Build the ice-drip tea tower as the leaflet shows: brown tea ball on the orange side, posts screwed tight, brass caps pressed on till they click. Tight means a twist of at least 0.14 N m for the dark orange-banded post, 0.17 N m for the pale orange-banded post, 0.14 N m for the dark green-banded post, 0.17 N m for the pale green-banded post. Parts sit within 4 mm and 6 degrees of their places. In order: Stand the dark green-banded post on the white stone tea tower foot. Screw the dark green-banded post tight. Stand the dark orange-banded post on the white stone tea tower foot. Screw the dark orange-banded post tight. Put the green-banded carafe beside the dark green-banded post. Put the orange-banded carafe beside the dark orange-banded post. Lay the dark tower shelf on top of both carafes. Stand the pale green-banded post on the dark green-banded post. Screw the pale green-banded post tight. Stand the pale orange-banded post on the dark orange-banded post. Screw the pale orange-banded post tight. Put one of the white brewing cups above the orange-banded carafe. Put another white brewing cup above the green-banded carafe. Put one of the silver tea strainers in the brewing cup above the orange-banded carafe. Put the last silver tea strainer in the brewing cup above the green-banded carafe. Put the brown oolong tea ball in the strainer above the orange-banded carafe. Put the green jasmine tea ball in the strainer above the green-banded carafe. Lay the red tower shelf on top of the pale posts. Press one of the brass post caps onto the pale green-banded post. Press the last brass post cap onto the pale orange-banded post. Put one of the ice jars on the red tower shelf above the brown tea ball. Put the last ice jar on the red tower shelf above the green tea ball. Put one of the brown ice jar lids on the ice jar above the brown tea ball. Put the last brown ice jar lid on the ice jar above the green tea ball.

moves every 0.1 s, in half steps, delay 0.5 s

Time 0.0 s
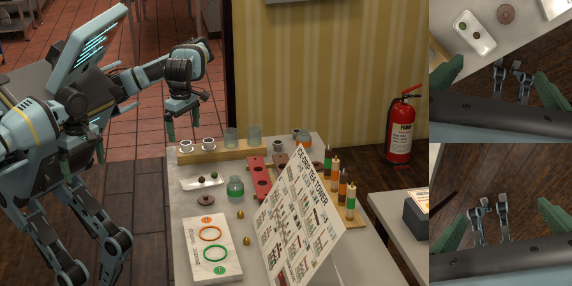C529 R398699577501600500439501421110e337661533 L463703638500600500439500421110e475662713

hold
R500496500e504506499 L500496500e504504499
R500486500e513516494 L500486500e509514493
R500474500e519514494 L500474500e510512491
R500462500499500498500e518504497 L500464500e507502490
R500454500e518496499 L500452500499500498500e505492488
R500446500e520488503 L498444501e502486487
R500450500e516480504 L500450500e499480490
R500458500e509478504 L500460500e498476494
R500460500e507476504 L500460500e498474494
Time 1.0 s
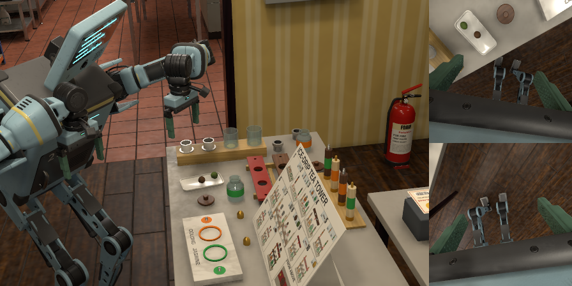C529 R398693577501600500439501421110e340663532 L463697638500600500439500421110e477663711

R500458500e505474505 L500458500e498474494
R500458500e505474505 L500458500e496472495
R498466501e504476505 L500466500e497474497
R500466500498500499500e504476505 L500466500e497474497
R500462500e502470506 L500462500e496470499
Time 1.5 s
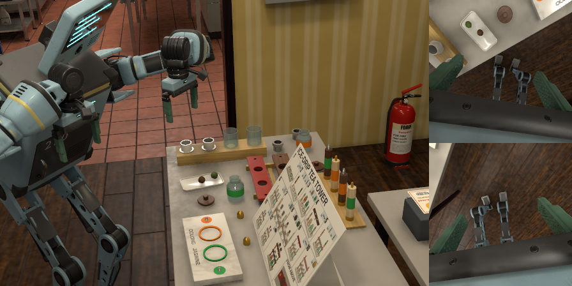C529 R398680577501600500439501421110e343657532 L463683638501600499439500421110e477658709

R501464502500500500500e500470506 L500464500e496470499
R500472500e497474505 L498472501e496478499
R500474500e497476505 L500474500e496482499
R500464500e494464508 L500464500e493474498
R500462500e490458509 L500462500e489468499
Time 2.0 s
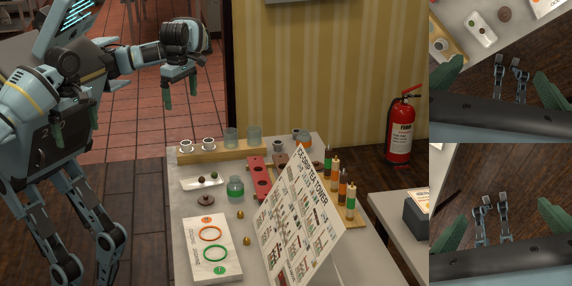C529 R397670577502600499439501421110e344652534 L463673638501600500439500421110e476652708

R500472500e488462508 L500472500e488470501
R502488499502500501500e491478507 L502490499e492486500
R503498497 L504502499502500501500
R501504498501500502500
L500498500
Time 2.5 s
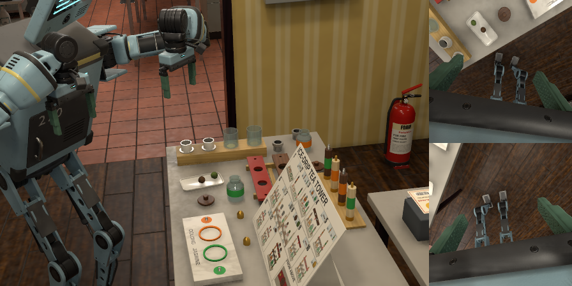C529 R397660577502600500439501421110e344643535 L463664638501600499439500421110e474644707

hold
hold
hold
B506498500
B516496500
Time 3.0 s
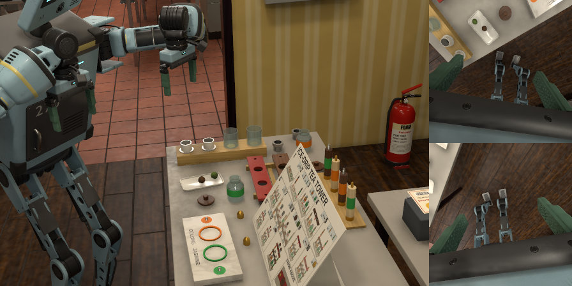C529 R398659577500600501439501421110e342638536 L463662637500600501439501421110e473641707

B527493500
B538490500
B546488500
B553486500
B559484500
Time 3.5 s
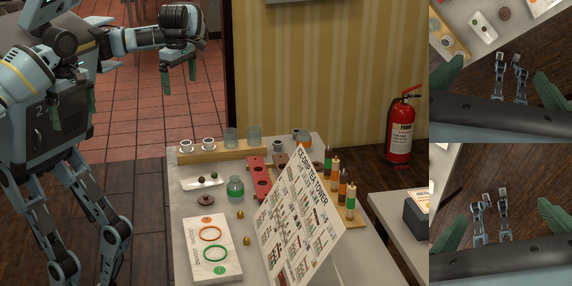C529 R399658576501600500439501421110e344638534 L464661636501600500439501421110e475641705

B562484500
B562484500
B561484500
B557484500
B551486500
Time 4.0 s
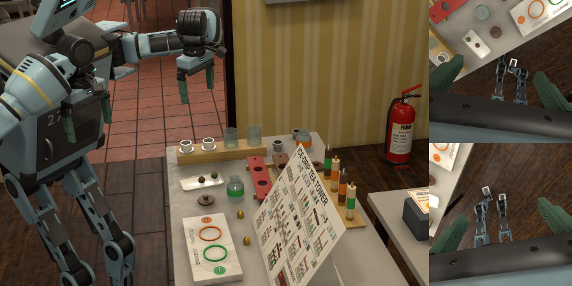C529 R416658554501600500439501421110e361638512 L481662614501600500439501421110e491641683

B546488500
B537490499
B527493499
B517496500
hold
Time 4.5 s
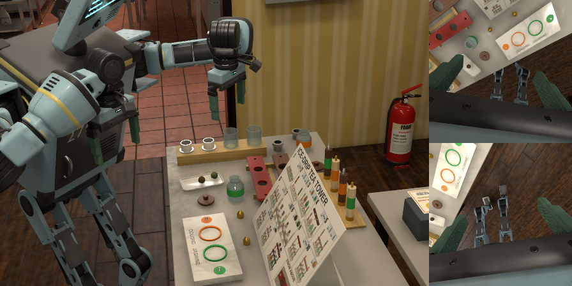C529 R437658526500600501439501421110e381638486 L503662587500600501439501421110e512641656

hold
hold
hold
hold
hold
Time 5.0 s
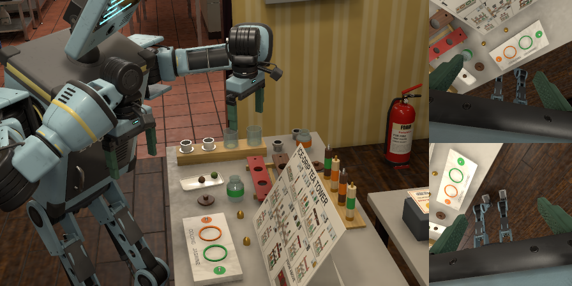C529 R446658515500600501439501421110e390638475 L511662576500600501439501421110e521641645

hold
hold
L512508513500496500460e501496518
L527518528498492501460e501488548
L542528546498488501460e500484571
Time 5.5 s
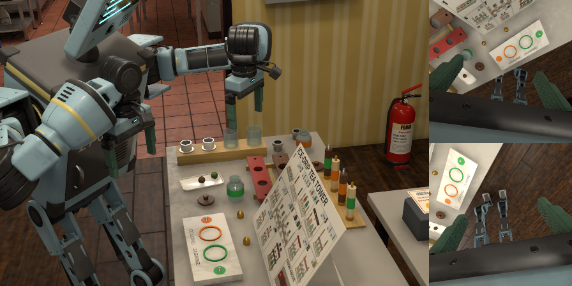C529 R445658516500600500439501421110e390638475 L511662576500600501439501421110e520641646

L555536561500484500461e495480583
L564544571501482502500e490484588
L570544576498480501500e489504584
L572550577500478500500e489522576
L572550577500478500500
